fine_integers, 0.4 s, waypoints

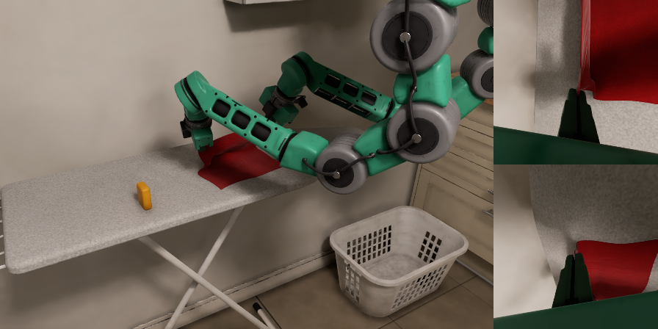R 496 66 945, 49 5 -87, -87 4 -49, 2. L 533 275 943, 40 -33 -85, -79 34 -50, 2. Base. Camera -310 908 1453, 64 -61 -47, -69 -72 0
49571,6621,94504,-18869,19368,-4406,174,53343,27454,94283,-15317,24300,-7623,183,0,0,0

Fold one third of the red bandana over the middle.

51512,6264,96241,-19427,20306,-2256,0,54673,27243,96098,-17679,24836,-6688,0,-6,-14,1
